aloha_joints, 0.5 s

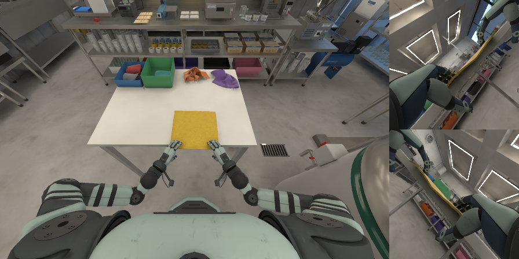R joints 19 52 94 119 -50 12 -149, 415 -89 783, 64 35 -69, 61 32 73, 70, tips 13 -2 105, 18 80 105, 3 80 106, -10 81 102. L joints 36 51 72 118 -61 15 -145, 415 89 783, 63 -36 -69, -61 32 -73, 70, tips 13 2 104, 17 -80 105, 3 -80 105, -11 -81 102. Torso joints 690. Base. Head 0 56. Camera 123 0 1411, 56 0 -83, 0 -100 0
[0.623, 0.888, 1.257, 2.062, -1.070, 0.257, -2.527, 0.87, 0.013, 0.002, 0.104, 0.017, -0.080, 0.105, 0.003, -0.080, 0.105, -0.011, -0.081, 0.102, 0.340, 0.900, 1.632, 2.082, -0.877, 0.215, -2.603, 0.87, 0.013, -0.002, 0.105, 0.018, 0.080, 0.105, 0.003, 0.080, 0.106, -0.010, 0.081, 0.102, 0.690, 0.000, 0.000, 0.000, 0.000, 0.978]

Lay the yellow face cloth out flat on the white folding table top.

[0.650, 0.897, 1.261, 2.100, -1.058, 0.291, -2.544, 0.86, 0.013, 0.003, 0.104, 0.018, -0.080, 0.105, 0.003, -0.080, 0.105, -0.011, -0.081, 0.102, 0.361, 0.902, 1.636, 2.103, -0.878, 0.240, -2.614, 0.86, 0.013, -0.002, 0.105, 0.018, 0.081, 0.105, 0.003, 0.080, 0.105, -0.011, 0.080, 0.103, 0.690, 0.000, 0.000, 0.000, 0.000, 0.978]
